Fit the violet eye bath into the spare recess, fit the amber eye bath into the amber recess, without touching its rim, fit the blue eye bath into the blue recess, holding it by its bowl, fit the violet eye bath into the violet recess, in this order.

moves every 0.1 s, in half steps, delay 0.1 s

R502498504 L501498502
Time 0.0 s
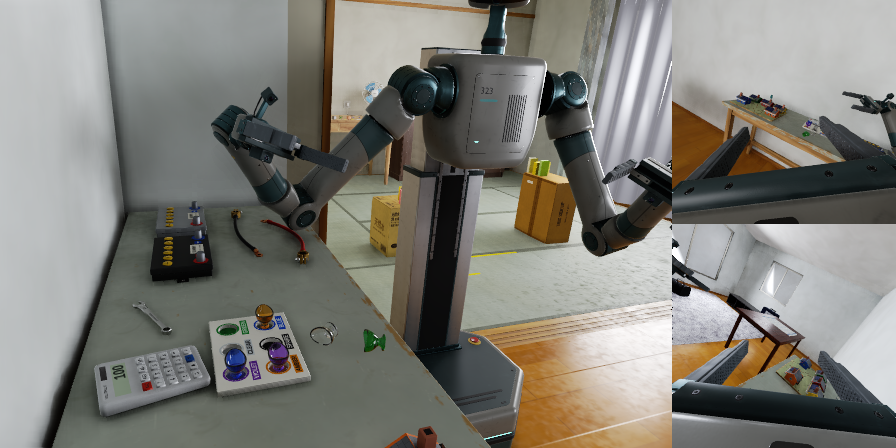C519 R497530445571507430437462432128e480584546 L646547454424507435439457567128e702600560

L501496502
Re505496502 L501490502e499492498
Re508492503 L502482504e500484500
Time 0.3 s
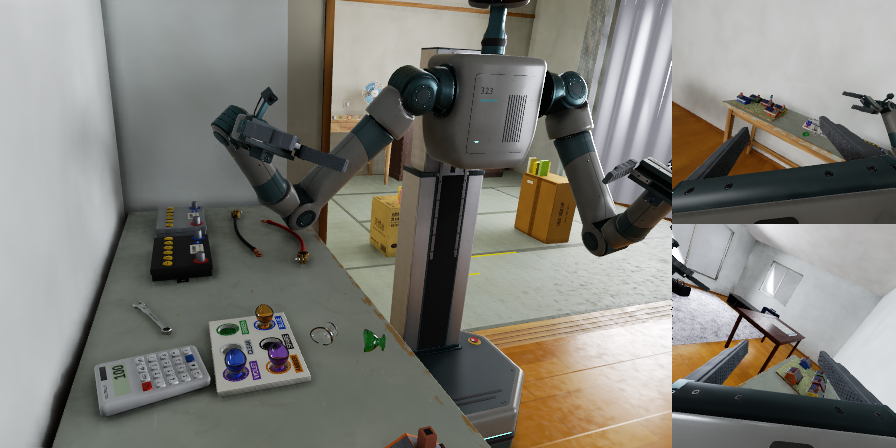C519 R497530445571507430437462432128e480584546 L646547454424507435439457567128e702600559

R501498502e514486507 L502474504e498474501
R501500502e517482510 L502466504e498466501
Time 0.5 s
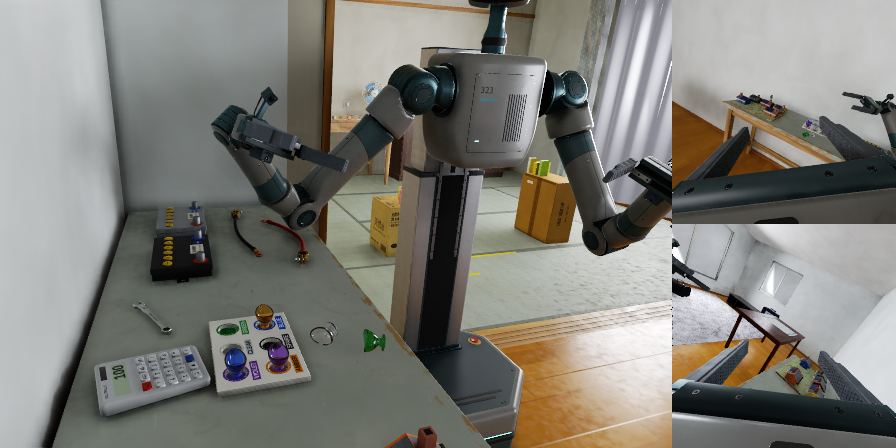C519 R497530445571507430437462432128e480583546 L646546454424507435439457567128e702599559

Re522478510 L502458504e500458500
Re524474511 L501452502e500452500
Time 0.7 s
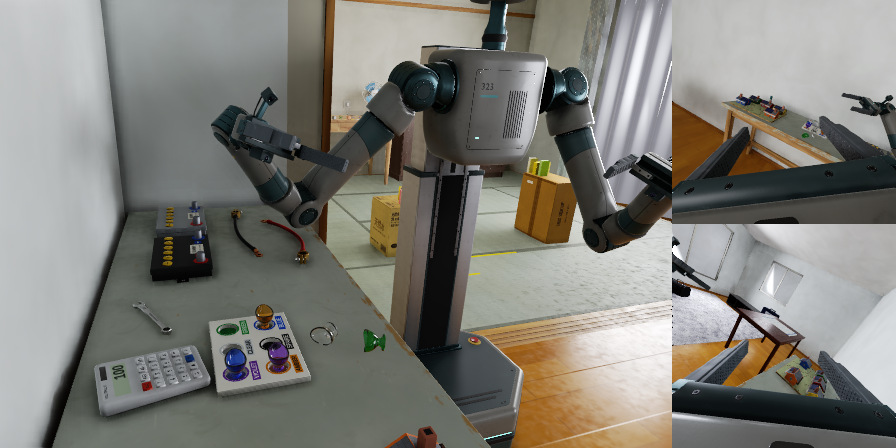C519 R497530445571507430437462432128e481582547 L646543455424507435439457567128e702597559

Re525470513 L501448502e500448500
Re525468513 L501446502e500446500
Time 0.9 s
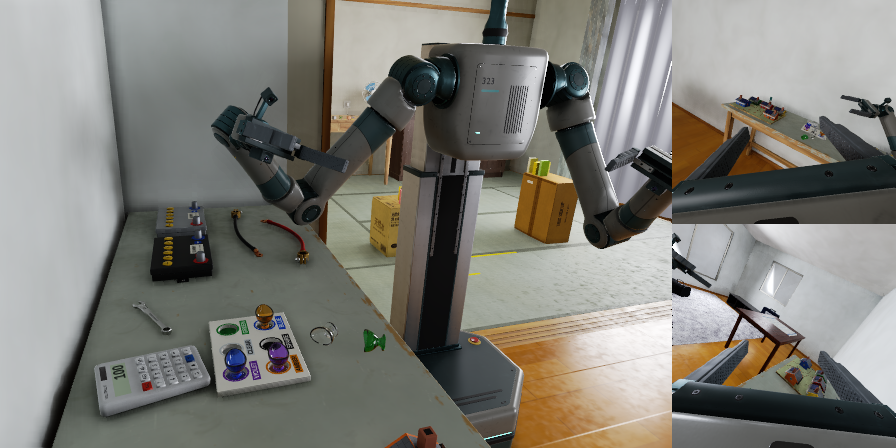C519 R497530445571507430437462432128e483580548 L646540455424507435439457567128e702593559

Re525466513 L502444504e500446500
Re523468512 L502446504e500448500
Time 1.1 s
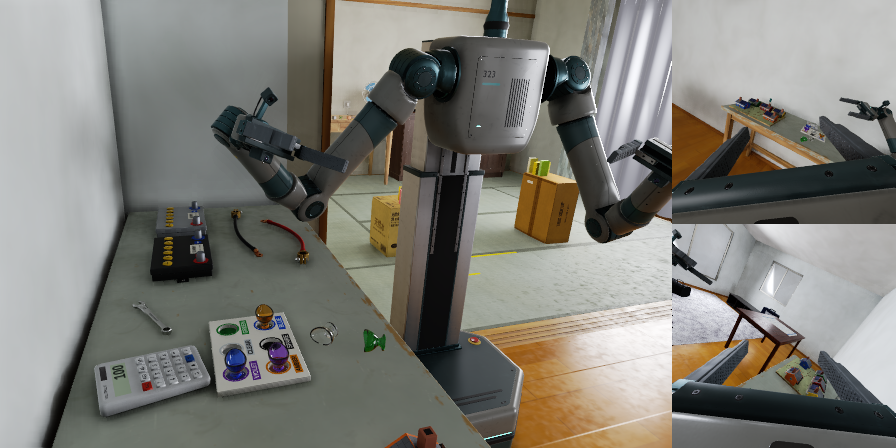C519 R497530445571507430437462432128e485578549 L646535454424507435439457567128e702589559

Re520468511 L502450504e498452501
R502496504e517472510 L503458501e498458501
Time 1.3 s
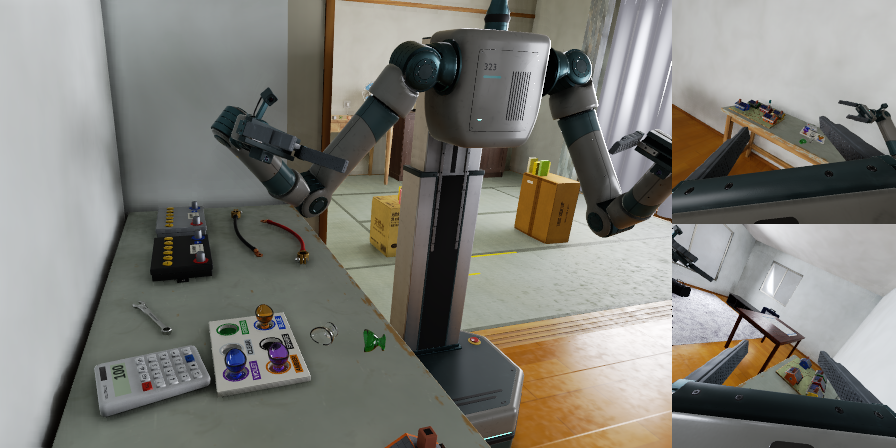C519 R497530445571507430437462432128e488574551 L646530455424507435439457567128e702583559

Re514476507 L501466502e498466501
L501474502e499476498
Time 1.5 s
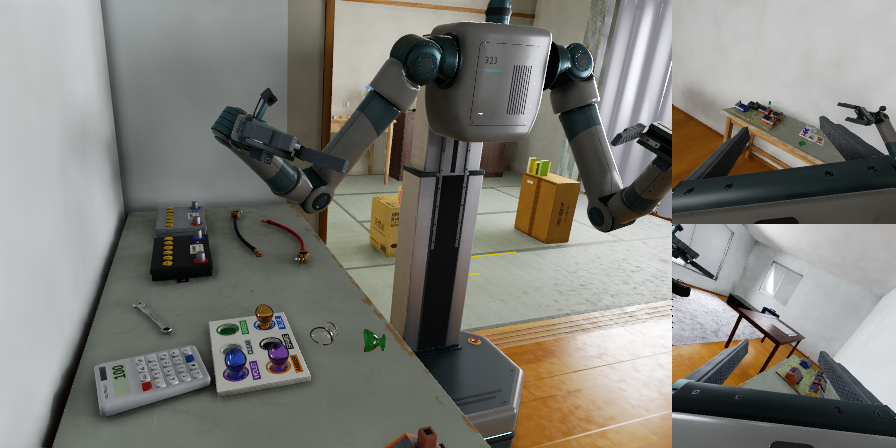C519 R497530445571507430437462432128e489573551 L646527455424507435439457567128e702581560

Le499486498
L502490504
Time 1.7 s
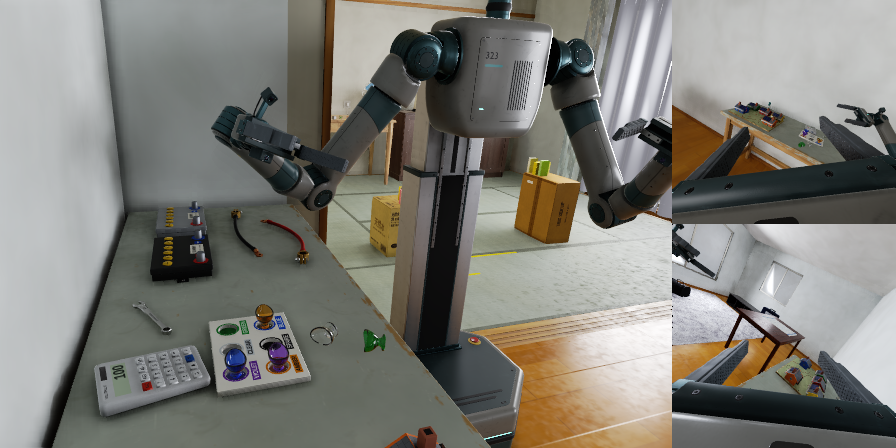C519 R497530445571507430437462432128e490571552 L646525454424507435439457567128e702578560

hold
hold
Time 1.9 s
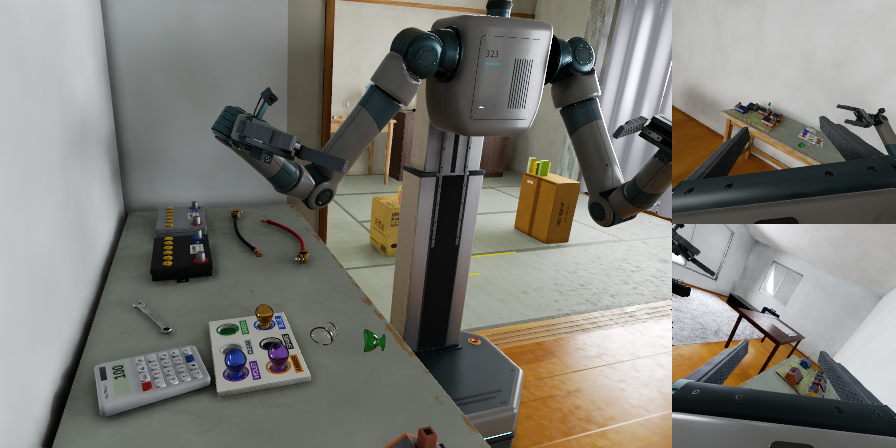C519 R497530445571507430437462432128e490570552 L646525454424507435439457567128e702578560

hold
R491514480509508501460
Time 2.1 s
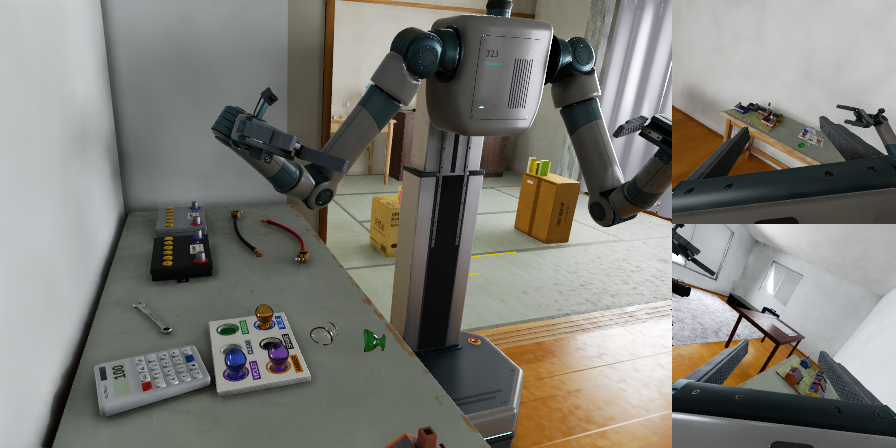C519 R497530445571507430437462432128e490570552 L646524455424507435439457567128e702578560

R481536456519518499460
R469562426528526499460
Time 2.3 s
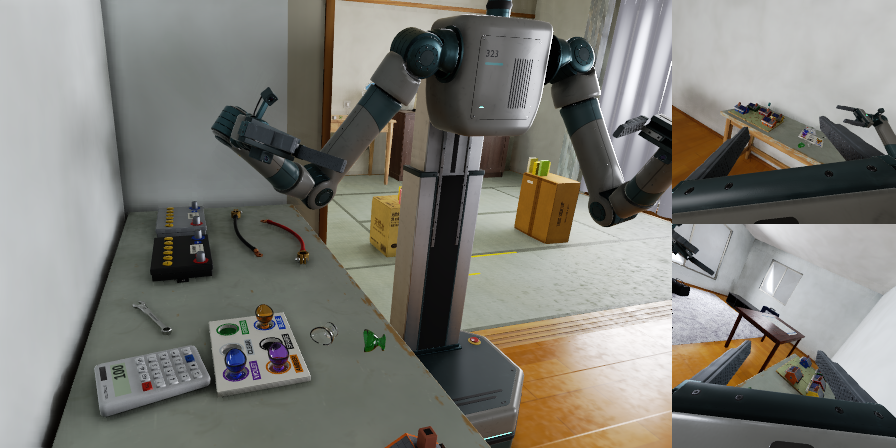C519 R496532443569510428435465433089e490570551 L646524455424507435439457567128e702578560

R461578408532530498460
R457590399534532499463
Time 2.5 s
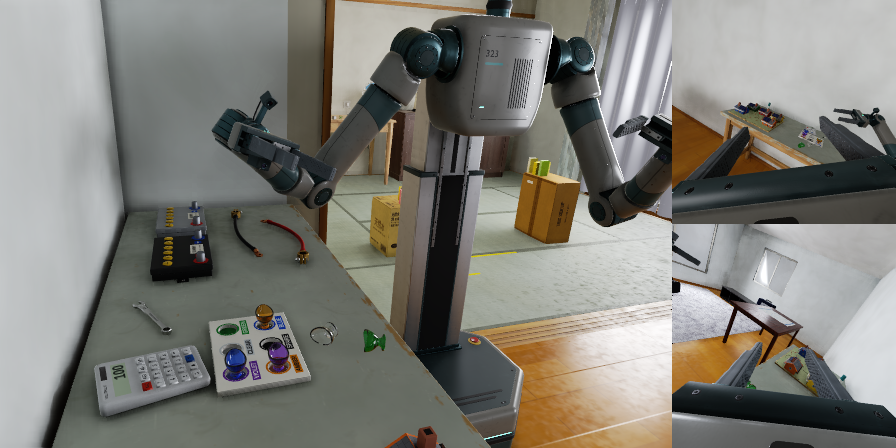C519 R493538435563516424429471435050e489569550 L646524455424507435439457567128e702578560

R457598397536534498500
R461606402536534498500
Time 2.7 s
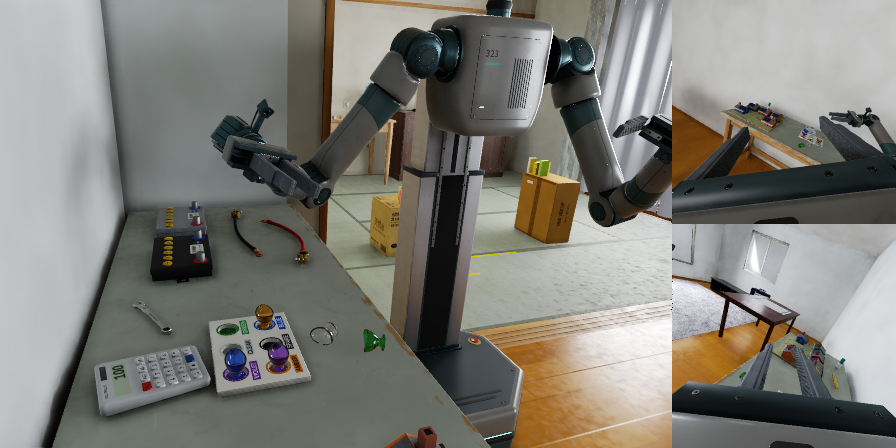C519 R490546427557523421424478439042e488568547 L646524454424507435439457567128e702578560

R463612407536536498500
R469618416536536498500e511502454
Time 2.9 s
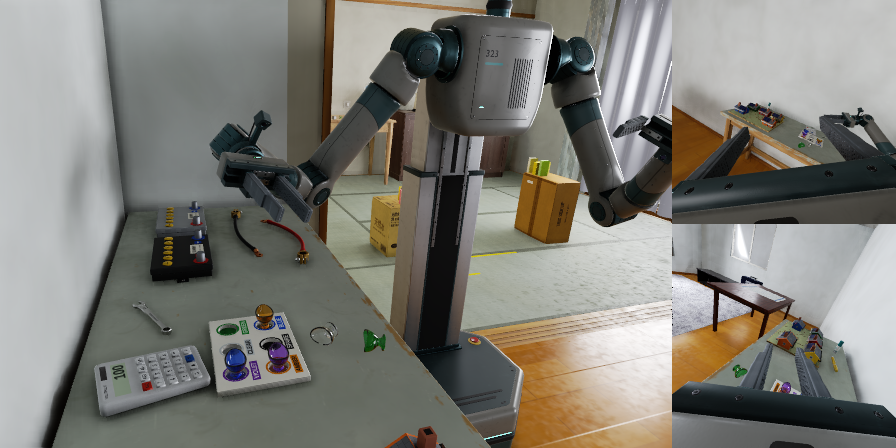C519 R487555419550530419418484444042e488568544 L646524454424507435439457567128e702578560

R474622422536534498500
R481630434536534498500
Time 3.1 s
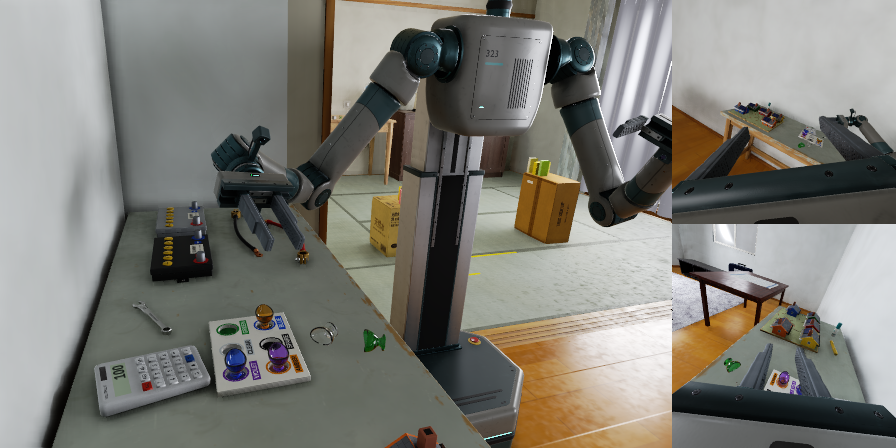C519 R485563414544536418414489449042e488568542 L646524455424507435439457567128e702578560

R487630445534532499500
R493618462530528500500
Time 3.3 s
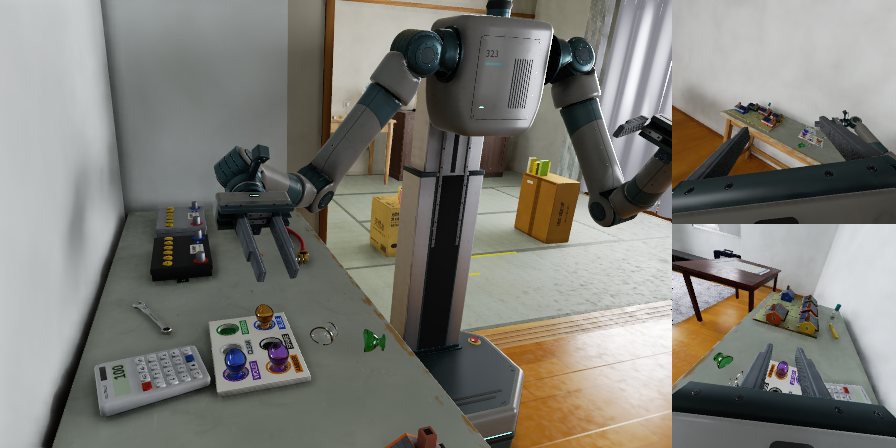C519 R483573408537544418410494456042e490568539 L646524454424507435439457567128e702578560

R498596475524524501500
R499562487516516502500
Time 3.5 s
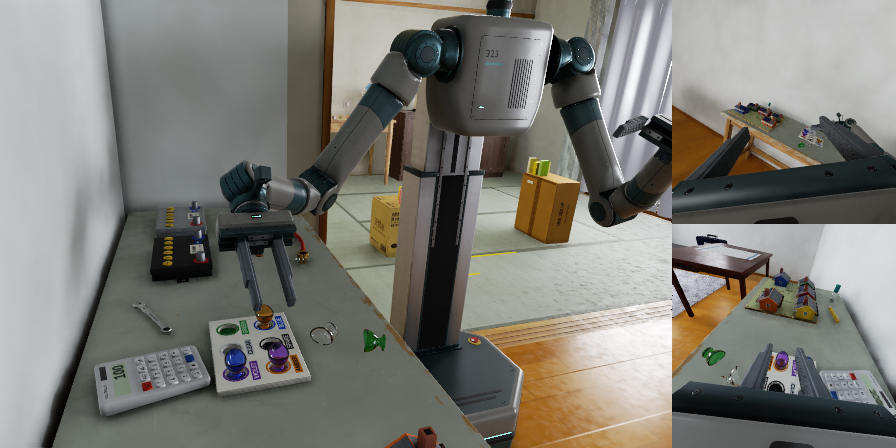C519 R483583405531551420407498463042e492569536 L646524454424507435439457567128e702578560

hold
R501510502504504500500
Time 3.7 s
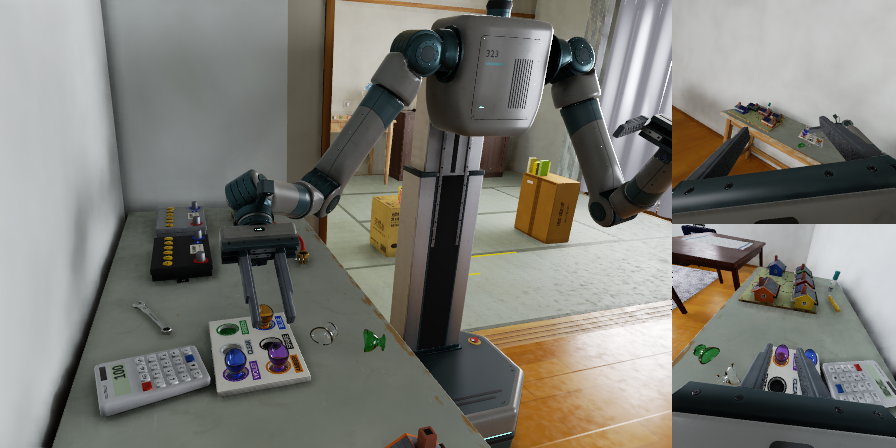C519 R483589403527555421405499467042e494571535 L646524454424507435439457567128e702578560

hold
hold
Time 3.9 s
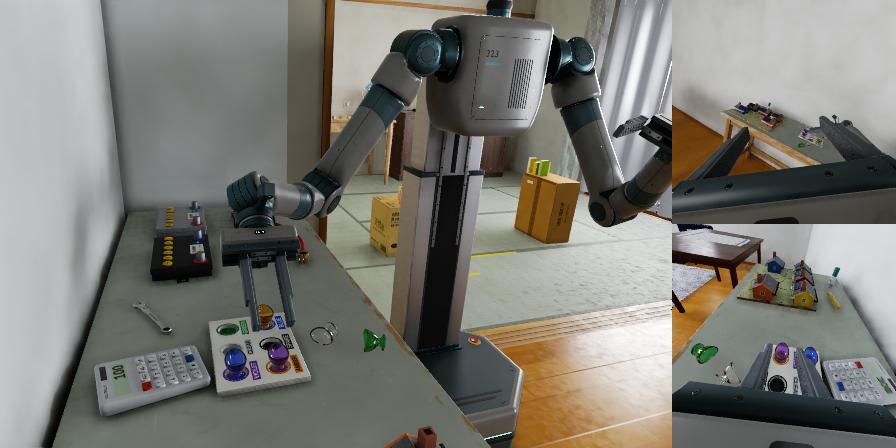C519 R482589404527555421405500468042e494571534 L646524455424507435439457567128e702578560

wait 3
R502494504
hold
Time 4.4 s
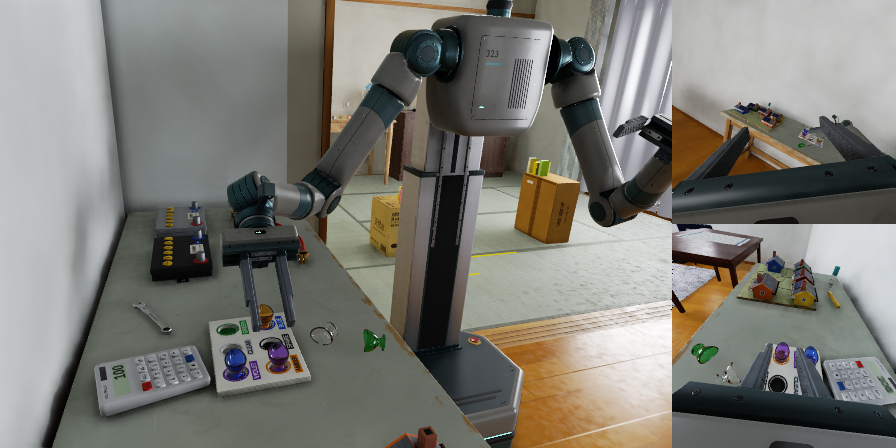C519 R483589404527555421405500468042e494571534 L646524455424507435439457567128e702578560

R502494504
hold
